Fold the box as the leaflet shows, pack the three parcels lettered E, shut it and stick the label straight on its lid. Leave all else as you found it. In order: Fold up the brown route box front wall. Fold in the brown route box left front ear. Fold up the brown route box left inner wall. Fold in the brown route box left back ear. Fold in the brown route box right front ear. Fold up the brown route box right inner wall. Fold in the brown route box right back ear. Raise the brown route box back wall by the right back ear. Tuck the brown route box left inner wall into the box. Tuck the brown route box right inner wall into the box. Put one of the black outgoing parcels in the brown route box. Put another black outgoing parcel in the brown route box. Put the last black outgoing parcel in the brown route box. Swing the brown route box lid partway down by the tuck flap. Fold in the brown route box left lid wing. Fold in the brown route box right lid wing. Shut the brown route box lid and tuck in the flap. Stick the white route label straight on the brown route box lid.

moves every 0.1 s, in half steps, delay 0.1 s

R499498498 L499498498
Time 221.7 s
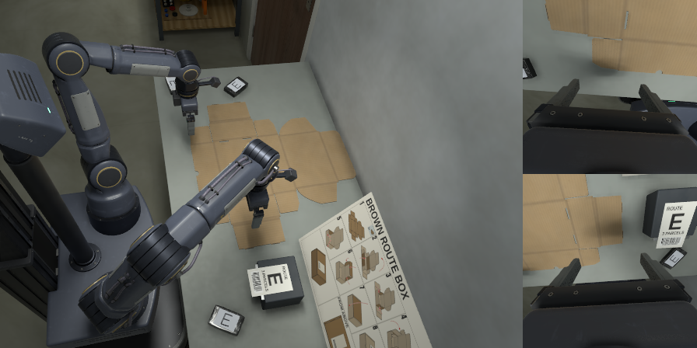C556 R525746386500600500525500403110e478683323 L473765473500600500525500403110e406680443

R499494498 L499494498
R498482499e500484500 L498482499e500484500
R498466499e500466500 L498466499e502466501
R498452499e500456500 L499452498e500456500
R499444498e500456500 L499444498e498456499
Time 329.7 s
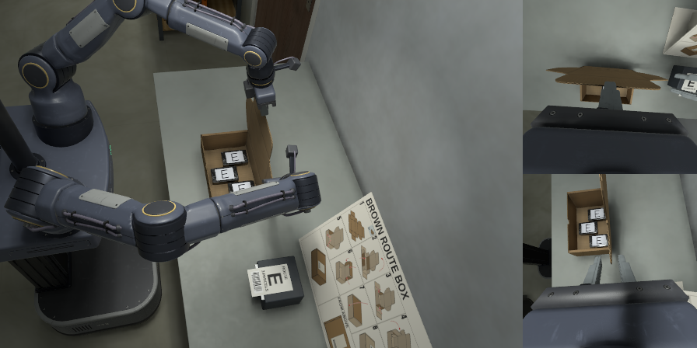C556 R540734398486582556597501524030e478673332 L529714442518598504523500403000e445650466

L464514494e486488513
L455518492e479482515
L447524490e476478512
L447530490e477480508
L451538491e481486507
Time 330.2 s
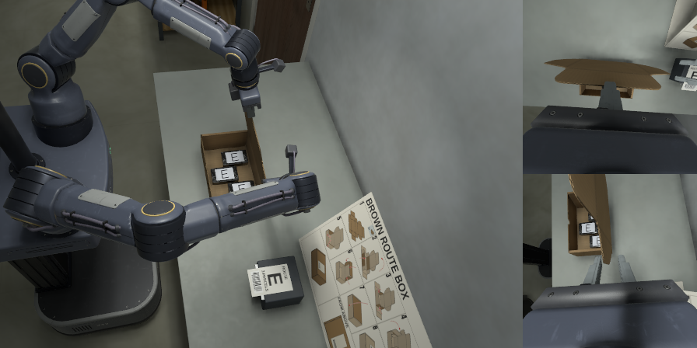C556 R540734398486582556597501524030e479674332 L519715440519598504524499403000e439644469

L456546492e488492505
L464556494e495498503
L470556496e501500502
L476554496e508504500
L484554498
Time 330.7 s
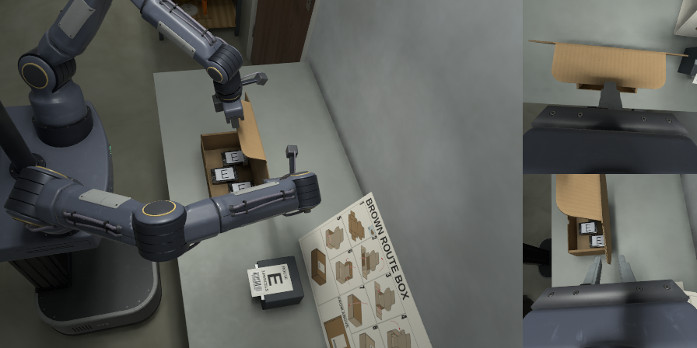C556 R540734399486582556597501524030e479674332 L510726438518598504523500403000e434641471

L494556500
L501556502
L509554505
L513548506
L509530505
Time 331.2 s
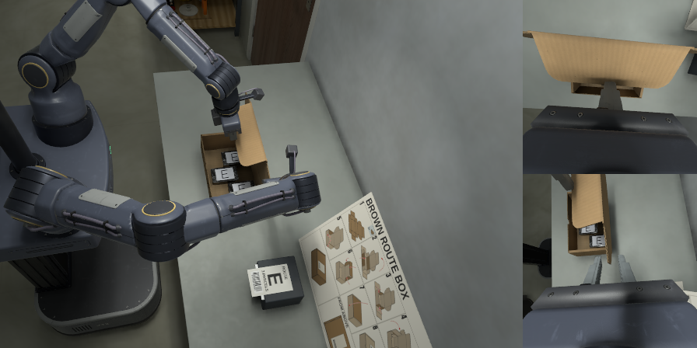C556 R540734398486582556597501524030e478674332 L510740438517598504523500403000e439644470

L501506502
L494470500
L490442499
R498498501 L496424501
L505424504
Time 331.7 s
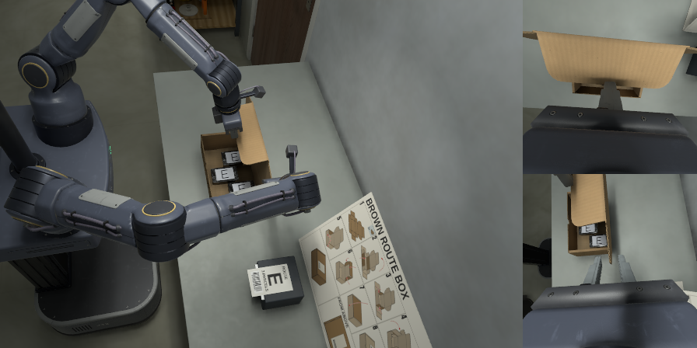C556 R540734398486582556597501524030e478673332 L510734438517598504523500403000e438643470

L511426505
L512426508501502498530
L511434530498520493500
L509446556492542490500
L510462577492556485500
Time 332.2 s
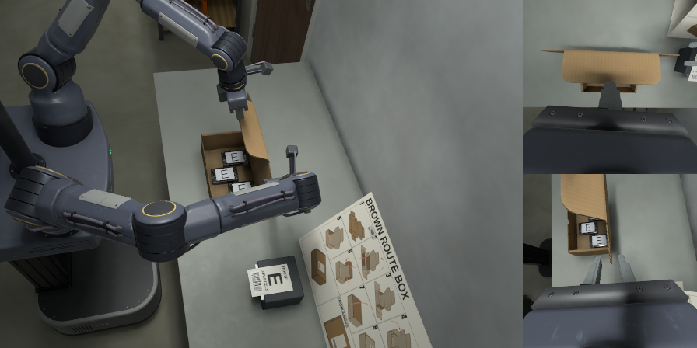C556 R540734398486582556597501524030e479674332 L514716442520598501514498401000e433640472

L509478579490560483500
L509492575490562483500
L509500575490562483500
L506514570490562483500
L504526568490562483500e499548579
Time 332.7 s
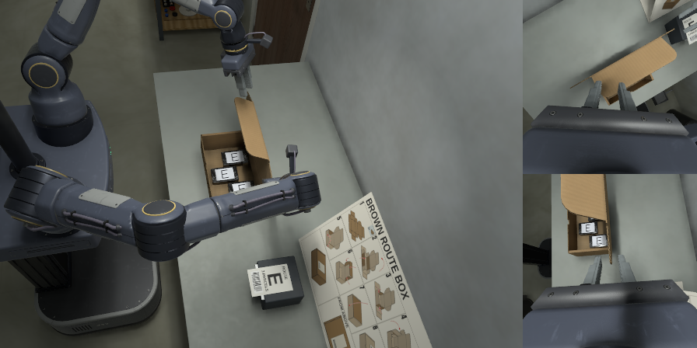C556 R540734399486582556597501524030e478674332 L517713462529593478460491409030e425641492

L504542563490562483500e508562577
L503552559490562483500e515572573
L503556557491564481500
L501558556491564481500
L499558556492562483500
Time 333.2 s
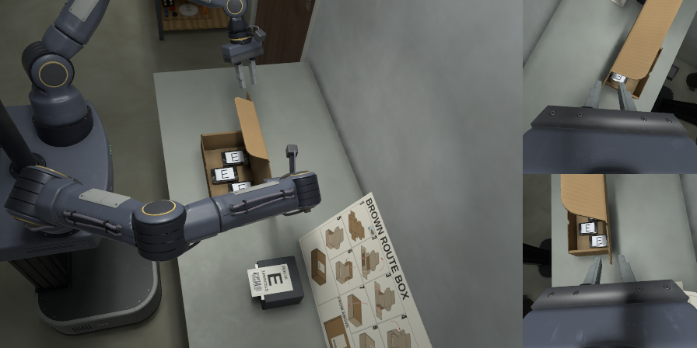C556 R540734399486582556597501523030e478674332 L518725478524586455416494445030e427657511

L499556556492560483500
L499534535495538488500
L497512512497514495500
hold
hold
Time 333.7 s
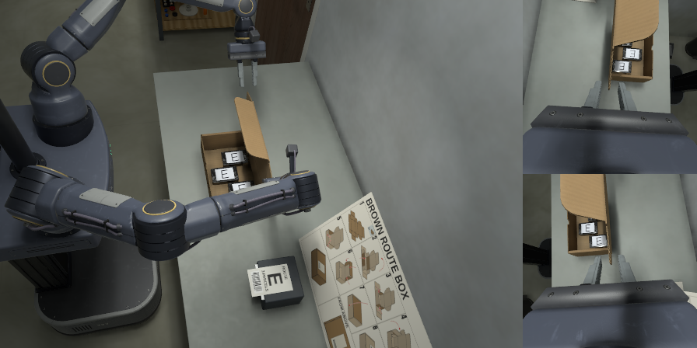C556 R540734399486582556597501524030e478673332 L518734487514581444403501476030e432673519

hold
hold
L501498498
hold
hold
hold
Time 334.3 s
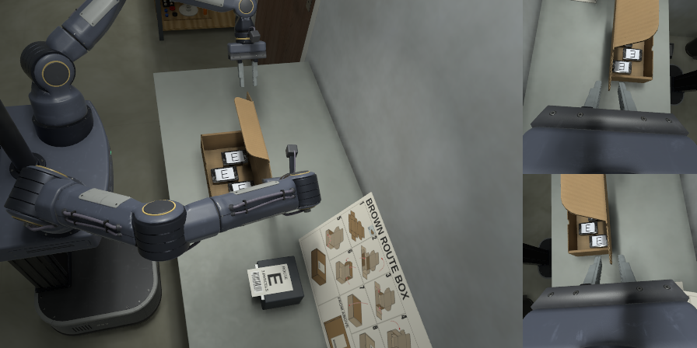C556 R540734399486582556597501524030e478674332 L519734487515581444403501476030e432673519

R494508507501500496500 L498510491
R490520514 L500520484501502498500
R488530520501500496500 L502530476
R491536525 L505534474
R492534523 L504534476
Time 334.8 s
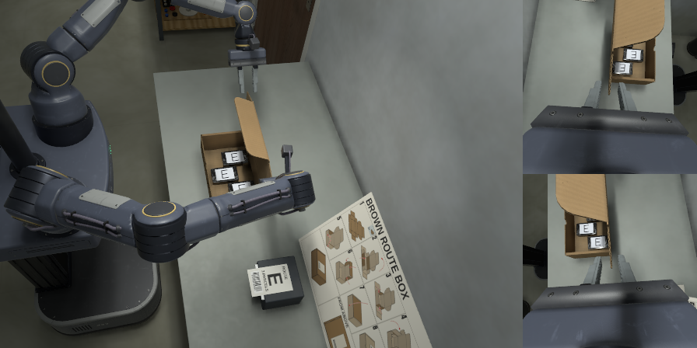C556 R539739402488582556597498524030e478674331 L520739483515581444403502477030e433674518

R493526519500500500470 L503528482500498500470
R495514511 L499516489
L497504495
hold
hold
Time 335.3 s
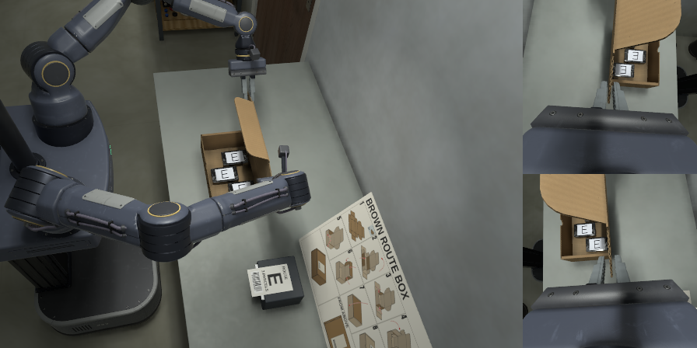C556 R538744405488582556597498524010e480676332 L520744480515581444403501476004e435677518

hold
R494498498501502498500 L496498499501498496500
R480500497504514486500e476482460 L483500495504486486500
R465502492509530475500e449456434 L465502491505472474500
R456506492511538474500 L458506487504462472500
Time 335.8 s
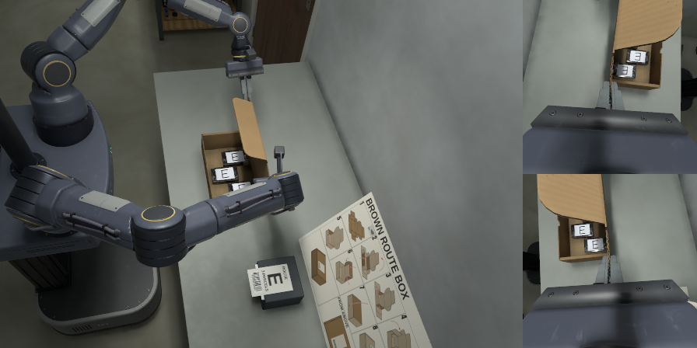C556 R536744405497581558598492516002e478674329 L518744479524581446405508470002e432674520

R460508495512542480500 L462506488498458477500
R469508498511546489500 L473506486494454484500
R475508501512548495500 L479506486492452490500
R476508504513548497500 L481506485491450494500
R476508506513548499500 L482506483489450493500
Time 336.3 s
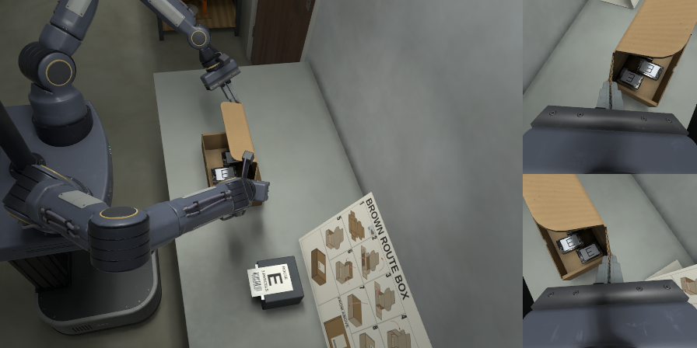C556 R527746404533573560594479474002e465660320 L510746476557572461428521434002e416661522

R477508508512546501500 L484506481489452493500
R478508511512546501500 L487506480489454493500
R480506513514548502500 L491506479487452494500
R484506514514548504500 L493504479486452496500
R486504515513546506500 L495502480486454498500
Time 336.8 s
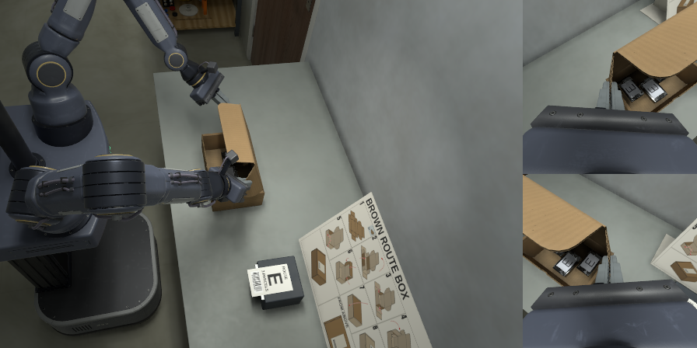C556 R522747406558565548573484434002e461646338 L507747472574565483465516408002e421647506

R487504517513548506500 L498502479486452498500
R489504518514548504500e506496568 L499502479486452496500
R488504520514548504500e509502565 L500502477486452496500
R493502519514548504500 L502502478486454496500e538506452
R493504519514544502500 L501504480487456494500
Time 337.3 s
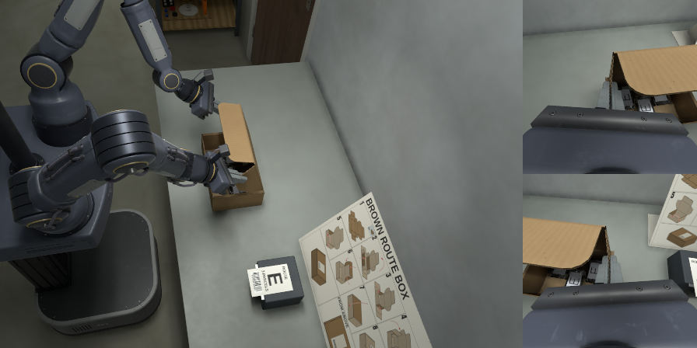C556 R519748410573563527538495408002e462643357 L506748468577563510509505400002e430643489

R485514510514530487500 L492514485495470482500
R475526499512514470500 L478526488503486468500
R472536495512504458500 L472534490510498457500
R471540494513500454500 L471540492513500454500
R472542495511498451500 L473542493513502452500
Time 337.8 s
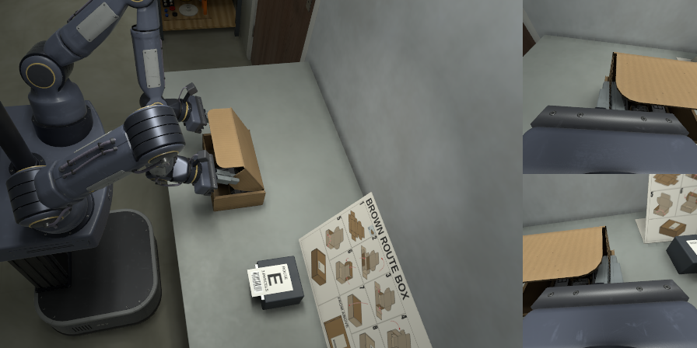C556 R514753410589542519521501402002e472653370 L502753465588541523526499403002e445654483

R474540495511498453500 L475540493513502454500
R484526498506498471500 L483526493508502471500
R492510500503498488500 L493508496503500488500
hold
hold
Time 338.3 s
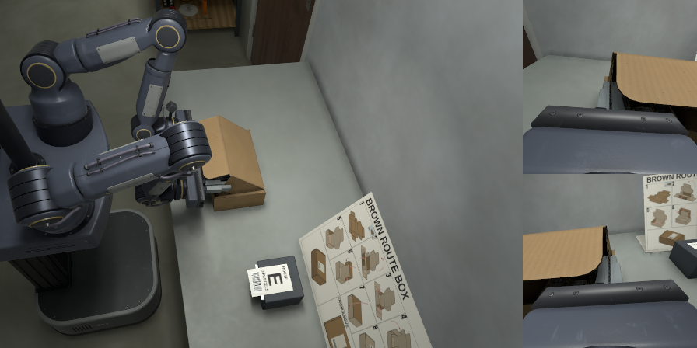C556 R510760409596516522523501403002e483679384 L497760464596515524525498403002e461680477

R498500501500500500500 L501500498500500500516
hold
hold
hold
L492498500
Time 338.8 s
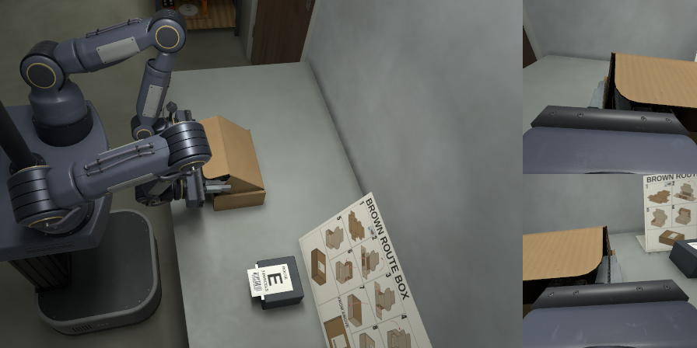C556 R510760410596516522522501403002e483680384 L498760463596515524525498403018e461680476

L465494492
L439486489501502502500
L439474512503514511500
L459462543507530521500
L481450549511542530500e412344518
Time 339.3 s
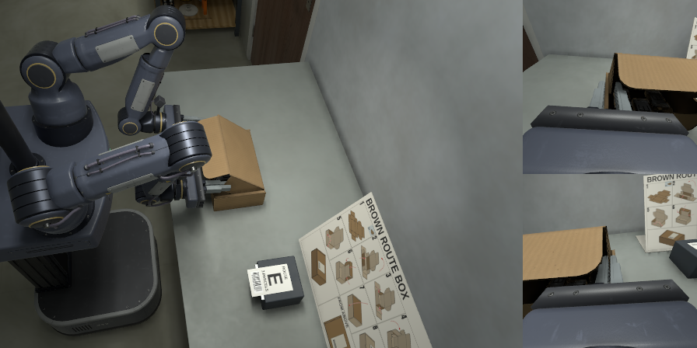C556 R510760410596516522523501403002e483680384 L487756465596520518518501402018e460678477

L493442533513548535500e379316488
L503438513514550539500e347326490
L506446500512548539540e339368512
L510456494513544535540e361412522
L509470490511536530540e399452527
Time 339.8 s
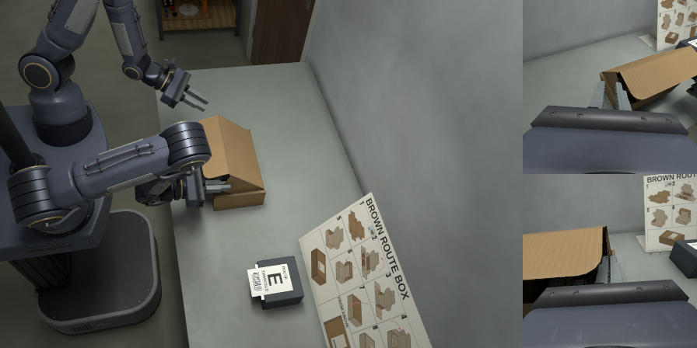C556 R510760410596516522523501403002e483680384 L488742470585549481473511404018e428638480

L510474486509534527540e425474533
L509478484510532525540
L509484482511528522500
L510488478509526519500e499496487
L509490474507526521500e517494461
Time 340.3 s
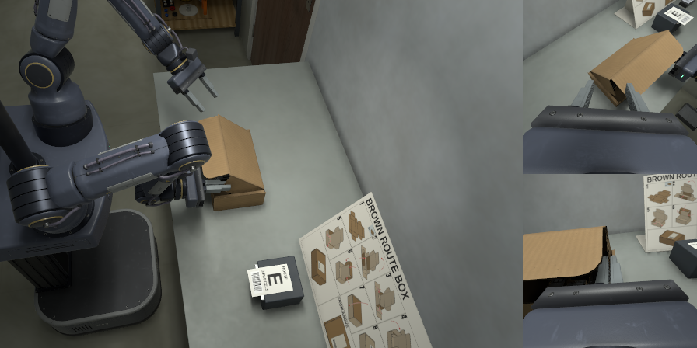C556 R510760410596516522522501403002e483680384 L491736467565568466445510417058e410631486

L512492462507534527500e540496430
L516494450511544534500e562504409
L522498444514552539500e578518405
L523502444516552542500
L525510445516552542500
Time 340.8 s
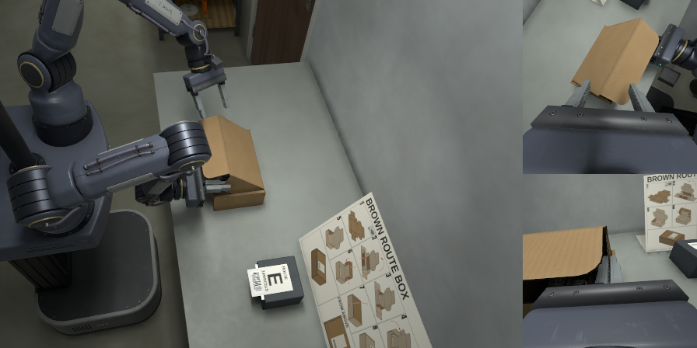C556 R510760410596516522523501403002e483679384 L496735455528585455418497443070e420631469

L527514445514552541500
L521530446511546534500
L512550449508534525500
R498498499 L502552463505520514500e550554462
R498498499501500498518 L498540485e528534472
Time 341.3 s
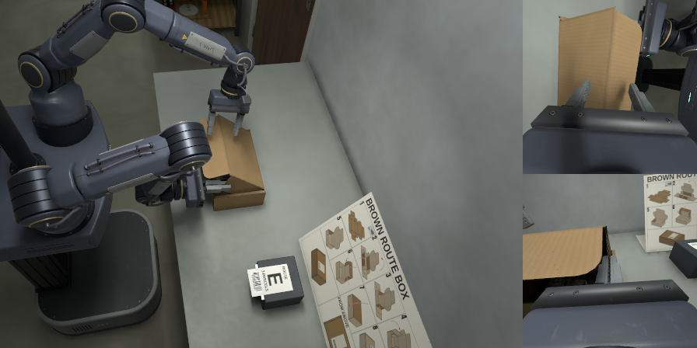C556 R510760410596516522523501403002e483679384 L501743442484592463406474477070e443647453

L497522495500500500500e512518485
L498508499
R499498502502500501500
hold
R475494493
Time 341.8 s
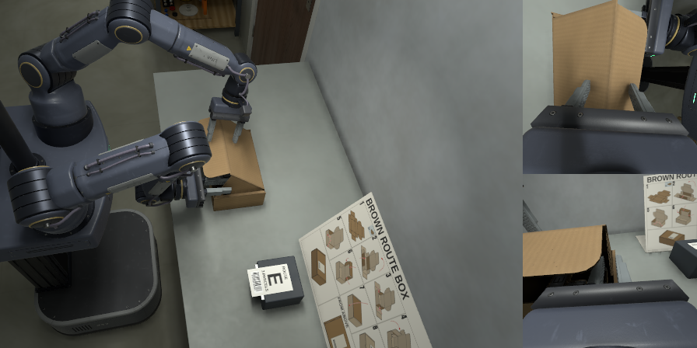C556 R510760410596516522523501403020e483680384 L501747441483592464406474478070e446652449

R438490485
R442492476496500514500
R475504468490500537500
R507522467488500544500
R519542474489498541500 L498500499500500500495
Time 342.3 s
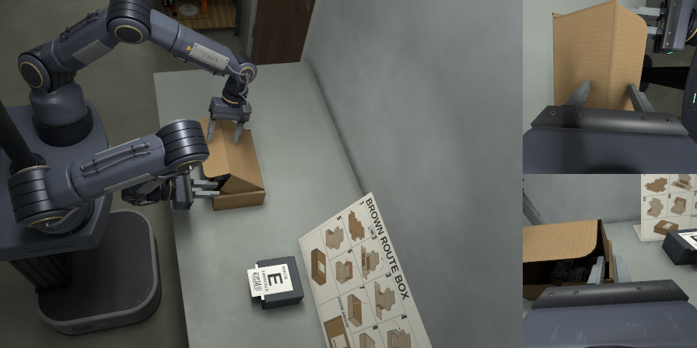C556 R502760404592532521522501403020e482675381 L501747441483592464406474478070e446652449

R518550486493498525500 L498502499502500494500
R510546494497500512500 L498506499504500486500
R501532498 L496508499505500481500
L494510500506500477500
L496510501506500477493
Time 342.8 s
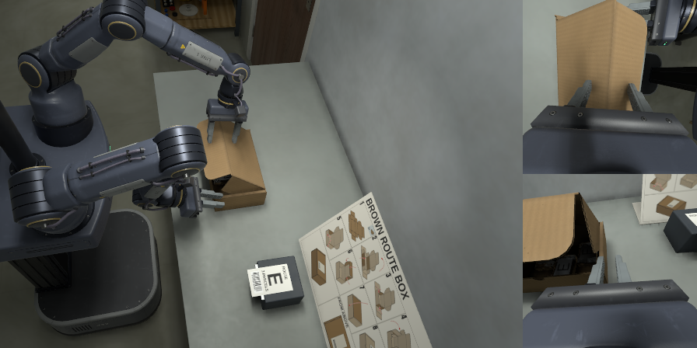C556 R505769402587546521523501403020e482671374 L501749441493594466404484477066e443649448

L498510501506500479500
L498510499504500478500
L498510499504500478493
L498508499506500477500
L498508499506500479500
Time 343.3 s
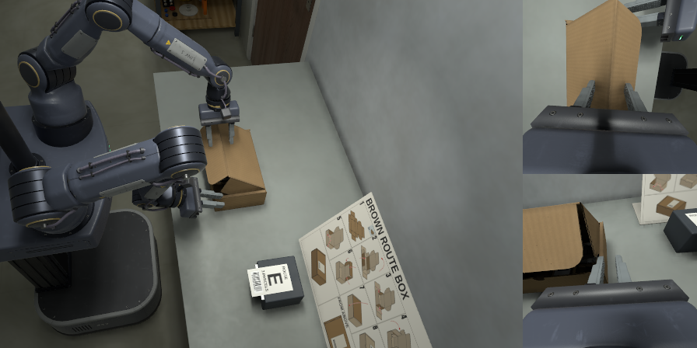C556 R505769402587545521523501403020e482671374 L501751441512595470403505477052e437643448

L500510500506500477500
L500512500506500477495
L500512500507500475500
L499514498506500471500
L498512499505500474500
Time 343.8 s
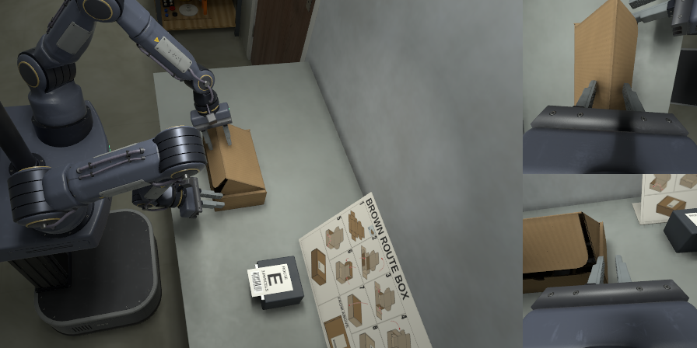C556 R505769402587545521523501403020e482671374 L501754441532592475406527478047e433639450

L499506502504500486500
hold
hold
L504504501503500490497
L504512501505498483500
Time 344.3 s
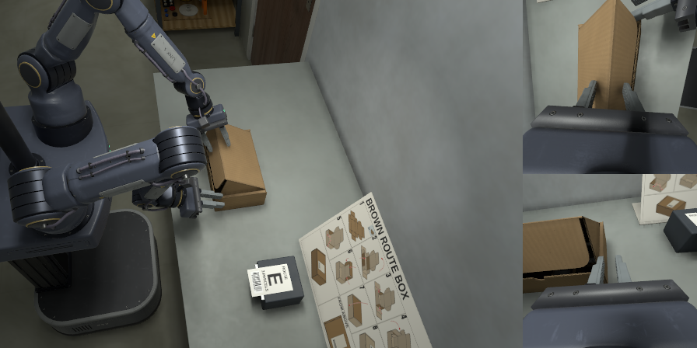C556 R505769402587545521523501403020e482671374 L501755441540589477409536478047e433639456

L498522501505498481505
L494520500505498483508
R496510501 L493520502505500483500
L494518500502500484505
L494518500502500486500
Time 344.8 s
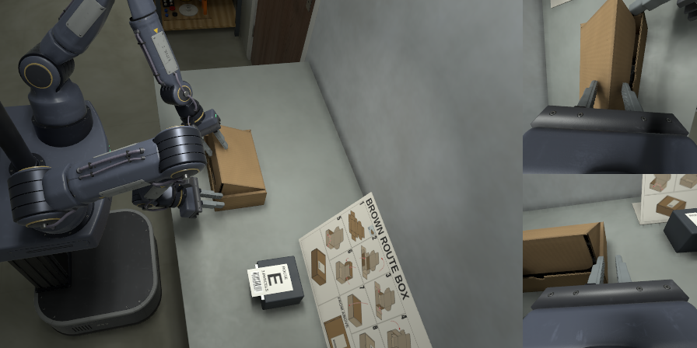C556 R505769402587545521523501403020e482671374 L499760440554582482416551480049e437645480

L492518498500500494497e519536538
L490522497498498508500
L490524497494500521500
L490520497493500527500
L490514497492500529500
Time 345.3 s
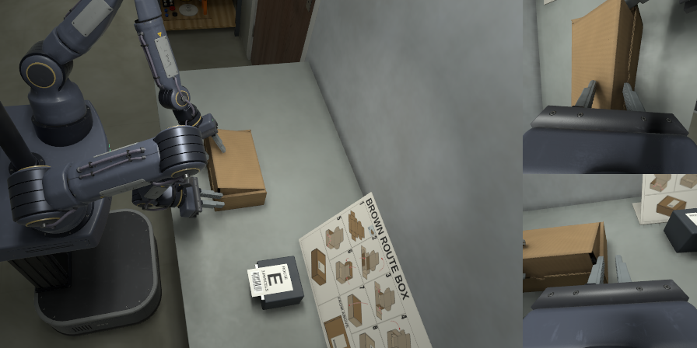C556 R505769402587545521523501403020e482671374 L497765440550584480414547479049e441651486

L493512496493500527500
L497510495491500526500e503484343
L497512495493498527500e509508374
L496520499494498531500
R498498499497498503500 L496524501495500526500
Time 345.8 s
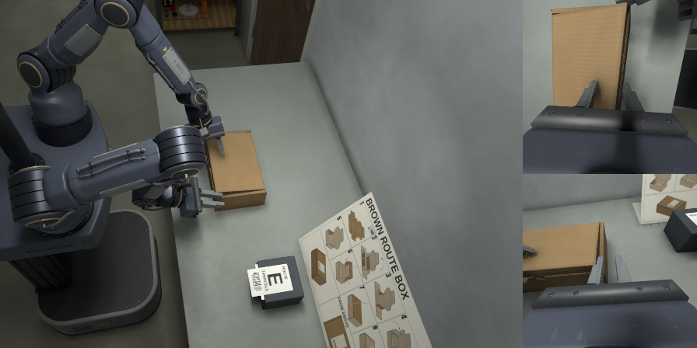C556 R505769402587545521523501403020e482671374 L496768439529592474406523476046e441645454

R502478501 L495524503498500514503
R504470501498496501500 L495518503
R501478502
R496482482508502500500 L508490510499502496500
R491470448524510502500 L530466527495508488500
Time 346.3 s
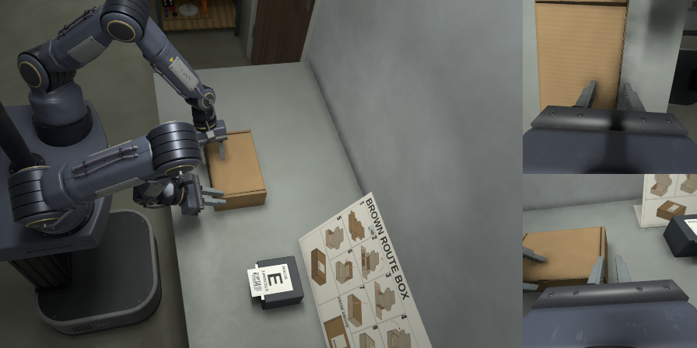C556 R506765402586547522525501403020e480666372 L496772439521594473404514476049e444649448

R492470421543516503500 L553446535486508490500
R501488413555520503500 L570438540474500505500
R513506412563522503506 L577454546484494521460
R518514412565524503500 L574480555516494533460
R515514413563522505500 L552498539531498531460
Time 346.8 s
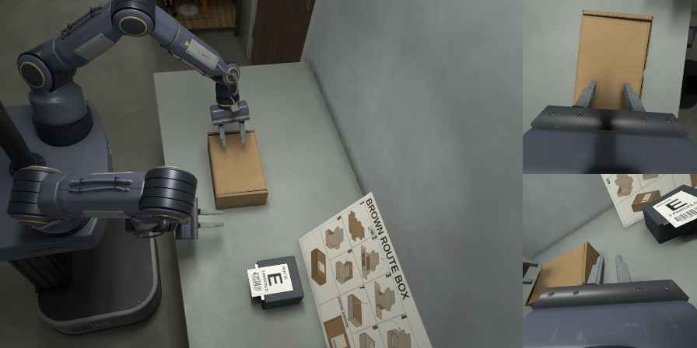C556 R507762381588538527508544410020e480668347 L513760450516591462403507476049e447652455

R516514411565522505500 L524500519
R515514413565522503500
R514514417563522503500 L497498503501500498466
R515514413563524503500
R518514412565524505500
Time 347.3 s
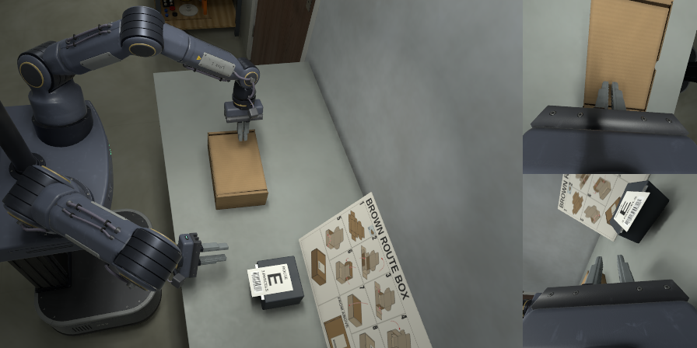C556 R511766358593525526491586450026e474678319 L518760454506596474403500476000e452660448

R525520422561520504500
R541528432555520503500 L498500501
R542526453541514503500
R523514477520508501500
hold
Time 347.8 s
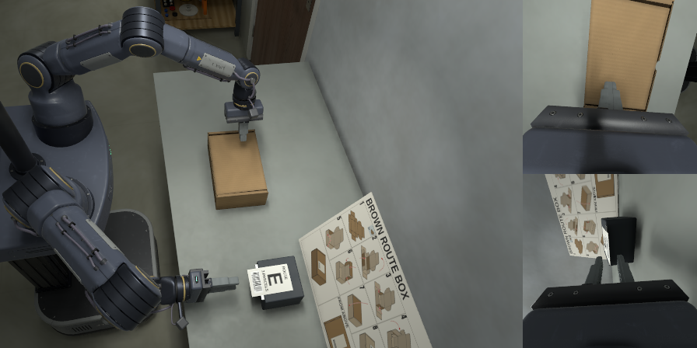C556 R520772340596517521483599496026e466687305 L518760454506596474403500476000e452660448

hold
hold
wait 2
L495500503
hold
hold
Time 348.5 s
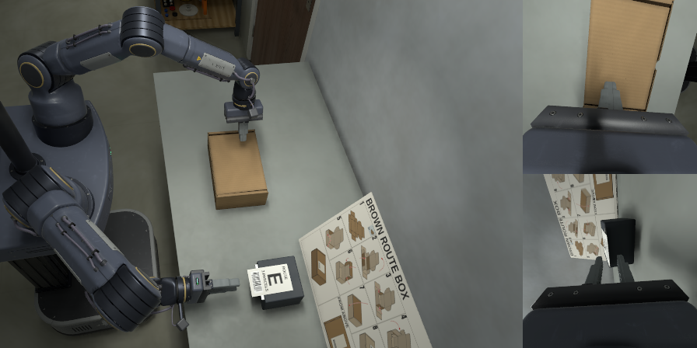C556 R520772340596517520483599497026e466688305 L518760454506596474403500476000e452660448

L498498501
hold
R501498502
R522498504
R542498507500498500500
R545498510
R537498508
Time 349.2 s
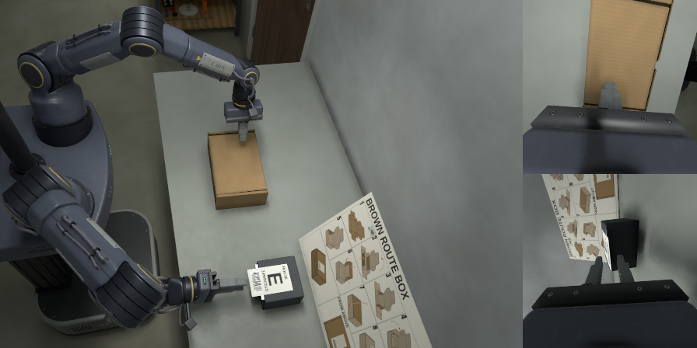C556 R526772341596517521483599496026e467688306 L518760454506596474403500476000e452660448

R523498506
R513498506
R503498503
R499498502
R498498501500500500474
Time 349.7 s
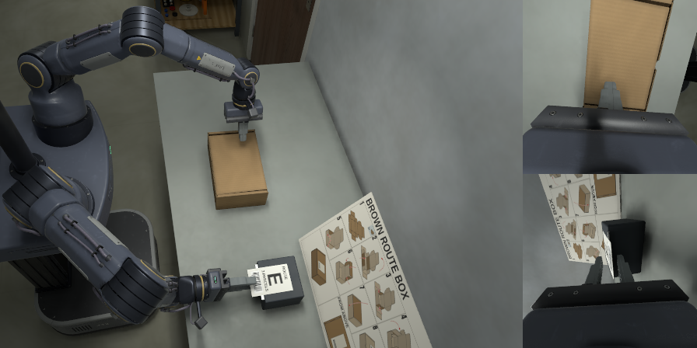C556 R531772342596517521483599496026e469687308 L518760454506596474403500476000e452660448

R498498501
hold
hold
hold
hold
R498498501
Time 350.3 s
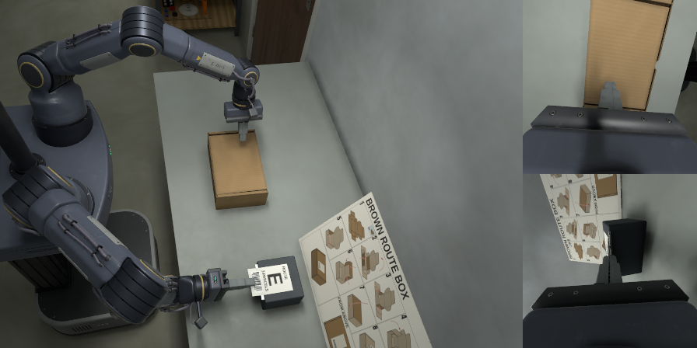C556 R531772342596517521484599497000e469687308 L517760454506596474403500476000e452660448

R496486501
R494470500
R492454500
R492440500499500502500
R493422504496500515500e467392528
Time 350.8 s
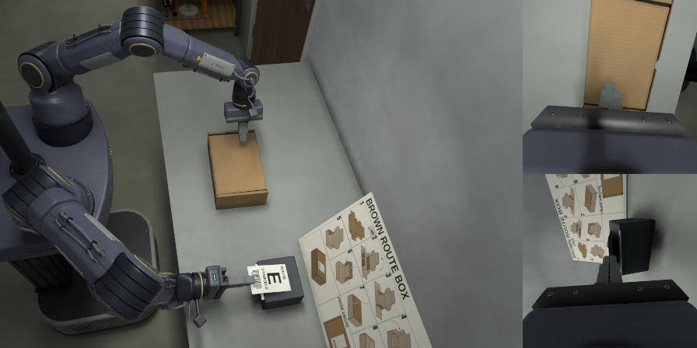C556 R530765342596517521483598496000e467682308 L517760454506596474403500476000e452660448

R489412516493500527500
R482426551493500527500
R475454584497500520500
R476480603499500512500
R477490608498502508500
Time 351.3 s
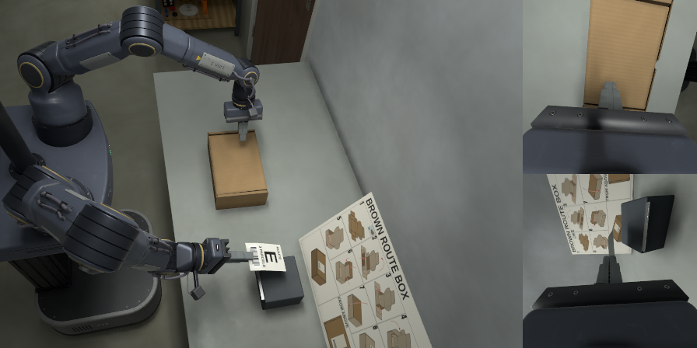C556 R526749354591536520465593493000e459655319 L517760454506596474403500476000e452660448

R474496609498502506500
R474496609498500506500
R474496611498500506500
R474496609498500506500
R475496607498500506500
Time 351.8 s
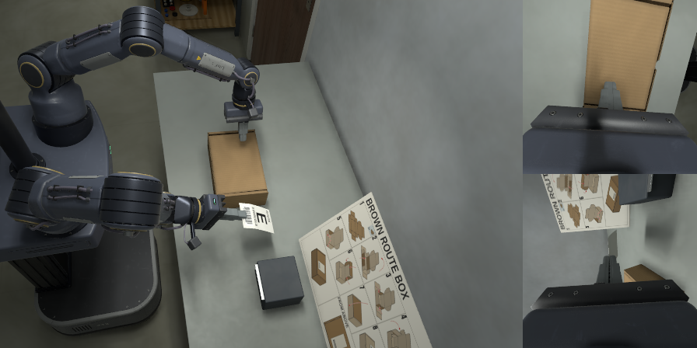C556 R521748383589541519460591492000e467654335 L518760454506596474403500476000e452660448

R476496610498502506500
R477498608498502506500
R474498609
R475496607499500504500
R474496611498500506500
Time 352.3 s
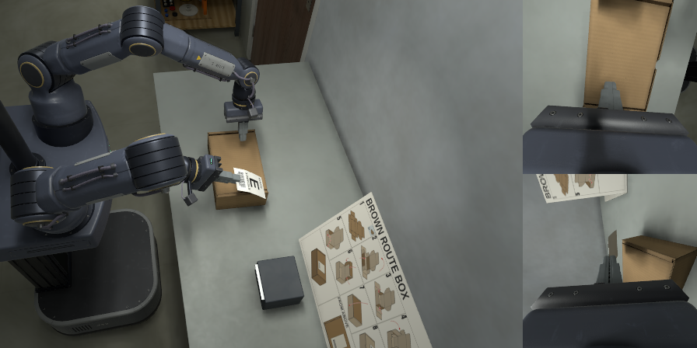C556 R515748411587546518455589491000e474656356 L518760454506596474403500476000e452660448

R474496609498502508500
R475496599
R483496562501500504500
R494498523
hold
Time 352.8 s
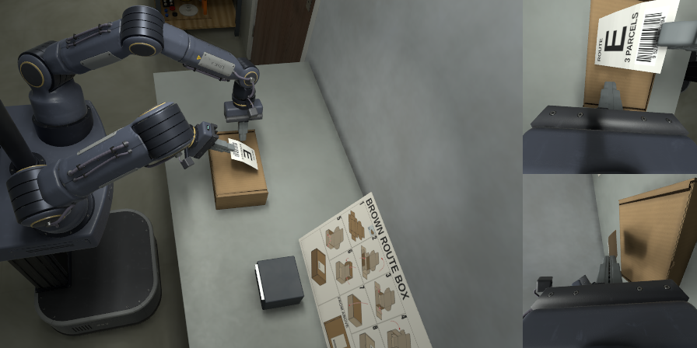C556 R510747434585550516451586490000e474658376 L517760454506596474403500476000e452660448

hold
hold
hold
R499500496
hold
hold
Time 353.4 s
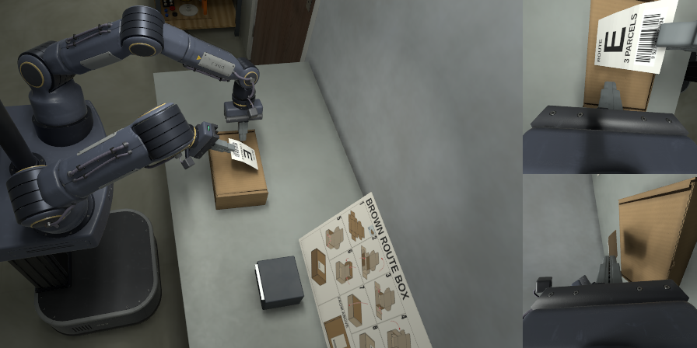C556 R510747434585550517451586490000e474658376 L517760454506596474403500476000e452660448

hold
R497524497
R493546496 L501498496
R491550495 L516502479500506500500
R488538497 L531504456500510500500
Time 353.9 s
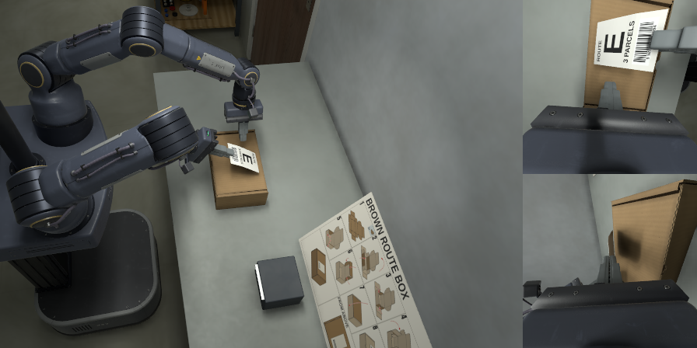C556 R510754433585550517451586490000e476662378 L518760453506596474403500476000e452660448

R485540496 L528508435
R478544496 L519514424
R478544496 L514522427
R482540497 L510528441500500500500e510530478
R490524499 L505530466
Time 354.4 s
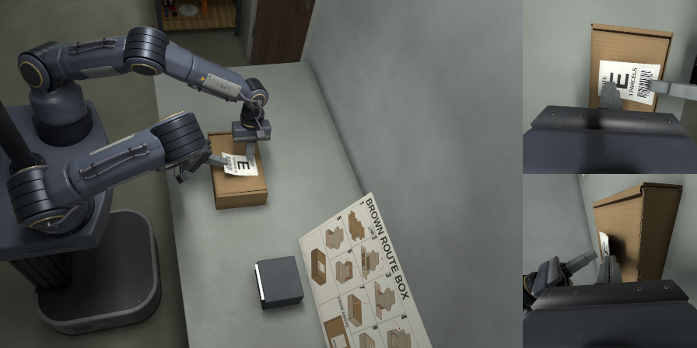C556 R506765432585550517451586491000e480671383 L524765437505596474402500480000e455667440

L501528488
L498526499
R498498499500500500514 L498520501
L498512501
hold
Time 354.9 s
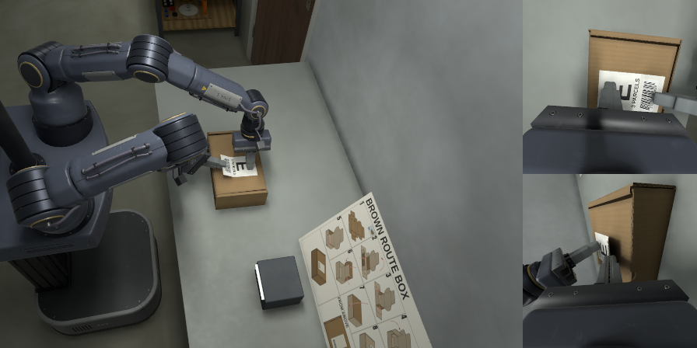C556 R505767432585550517451587491000e481674385 L525770434505596474402500480000e456671439

hold
hold
hold
R496498499
R484496498
